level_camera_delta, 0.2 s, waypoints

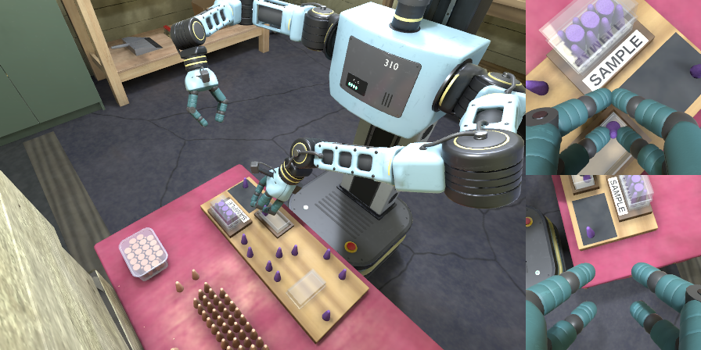R -143 506 679, 21 87 -46, -91 0 -41, 28, tips 19 -22 131, 19 22 131, -19 22 131, -19 -23 131. L -4 634 483, -49 87 5, 9 0 100, 0, tips 19 5 130, 19 -8 130, -19 -10 131, -19 10 131. Base. Camera 710, 0 73 68, 100 0 0

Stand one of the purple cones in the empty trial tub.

R500500500t500500500i500500500m500500500r500500500 L499507500500500500500t500498498i500504498m500505498r500495498 B500500500
